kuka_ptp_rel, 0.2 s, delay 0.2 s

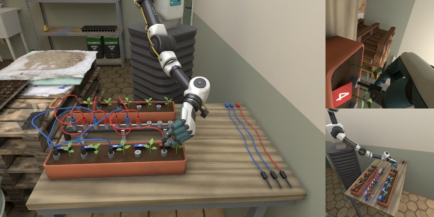R joints 40 15 29 -62 -56 26, 549 -550 119, -37 -79 -49, 91 -41 -2, 1, tips 17 35 124, 16 58 126, 7 46 62, -10 44 56, -22 42 51. Torso joints 439. Base. Camera 922 -945 586, -60 60 -53, 70 71 1

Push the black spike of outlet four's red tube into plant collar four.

PTP_REL {A1 -0.40, A2 0.14, A3 -0.76, A4 -0.78, A5 1.68, A6 1.01}
GRIP(0.0)
SET_thumb({thumb_x 0.4, thumb_y 5.9, thumb_z -3.0})
SET_index({index_x 2.0, index_y -7.6, index_z -4.0})
SET_middle({middle_x 0.0, middle_y -1.0, middle_z 1.1})
